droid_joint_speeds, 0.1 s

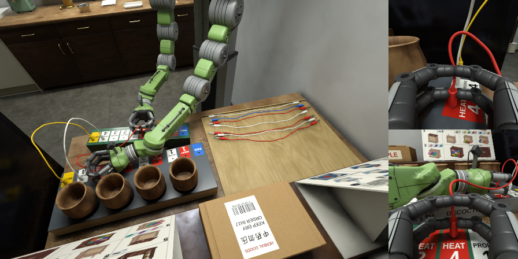R joints -28 -4 22 78 73 -21 27, 592 162 966, 70 71 -2, 71 -70 1, 0, tips 18 -5 129, 18 5 129, -18 11 128, -18 -11 128. L joints 7 32 10 42 98 -35 6, 834 167 964, 92 -39 -8, -40 -92 -2, 0, tips 19 5 130, 18 -5 130, -18 -11 128, -18 10 128. Torso joints 704. Base. Camera 807 686 1544, -47 -46 -75, -67 74 -4

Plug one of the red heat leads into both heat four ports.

[0.00, 0.16, -0.29, 0.02, 0.38, 0.05, -0.42, 1.00, 0.000, 0.000, 0.000, 0.000, 0.000, 0.000, 0.000, 0.000, 0.000, 0.000, 0.000, 0.000, 0.00, 0.24, -0.31, -0.13, 0.42, -0.01, -0.43, 1.00, 0.000, 0.000, 0.000, 0.000, 0.000, 0.000, 0.000, 0.000, 0.000, 0.000, 0.000, 0.000, -0.001, 0.000, 0.000, 0.00]
